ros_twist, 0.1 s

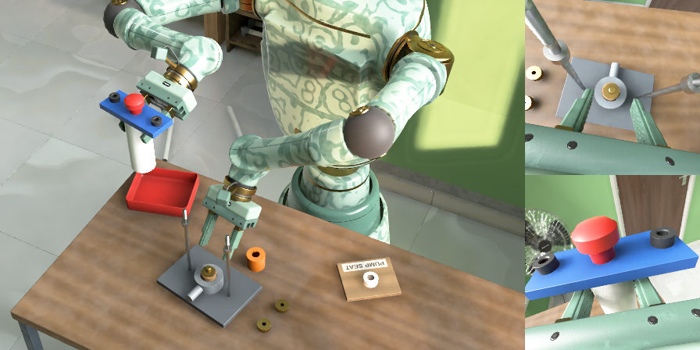R 585 -82 354, 95 6 -31, 6 -100 -1, 48. L 549 90 108, 56 4 -83, 6 -100 0, 53. Base. Camera 1299 878 1394, -53 -47 -70, -67 74 1

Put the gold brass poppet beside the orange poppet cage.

right_twist: {linear: {x: 0.000, y: 0.000, z: 0.000}, angular: {x: 0.00, y: 0.00, z: 0.00}}
right_gripper: {position: 0.040}
left_twist: {linear: {x: 0.047, y: 0.004, z: -0.058}, angular: {x: -0.03, y: -0.02, z: 0.00}}
left_gripper: {position: 0.026}
cmd_vel: {linear: {x: 0.000, y: 0.000}, angular: {z: 0.00}}
